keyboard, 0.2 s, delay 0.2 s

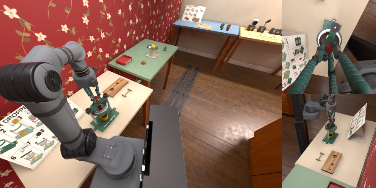R -284 509 422, -1 100 1, 88 0 47, 30. Base. Camera 757, 0 74 67, 100 0 0

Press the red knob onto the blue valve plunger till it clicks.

> d1 f3 x10
